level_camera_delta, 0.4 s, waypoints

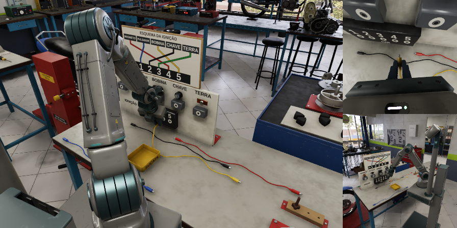R -69 607 884, 18 89 42, 92 -1 -39, 11. Base. Camera 714, -1 54 84, 100 1 0

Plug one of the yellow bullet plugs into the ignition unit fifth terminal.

R523517512501523499489 B500500500
